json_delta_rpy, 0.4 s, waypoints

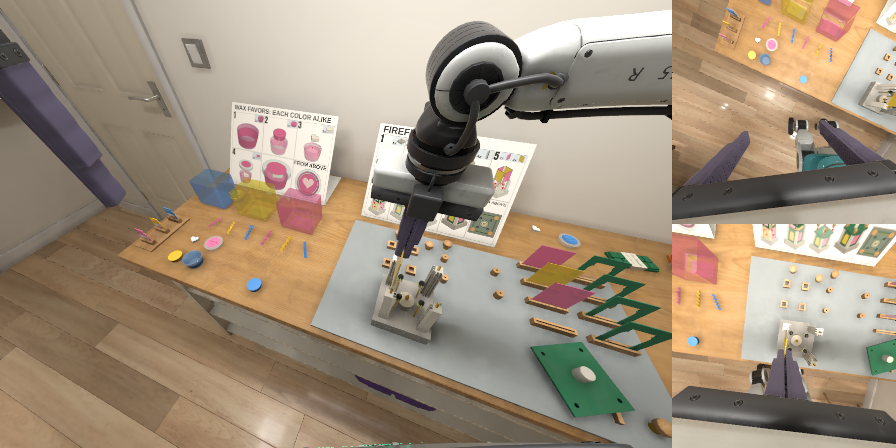R 385 -129 239, 7 -3 -100, -38 -93 0, 1. L 331 290 403, 0 0 -100, 18 -98 0, 128. Base. Camera 151 -3 543, 70 -3 -72, -4 -100 0

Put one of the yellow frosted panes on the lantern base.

{"right": {"position": {"x": 0.3, "y": -0.7, "z": -6.9}, "rotation": {"roll": 0.0, "pitch": 0.0, "yaw": 0.1}, "grip": 0.00}, "left": {"position": {"x": 0.0, "y": 0.1, "z": 0.0}, "rotation": {"roll": 0.0, "pitch": 0.0, "yaw": -0.5}}}
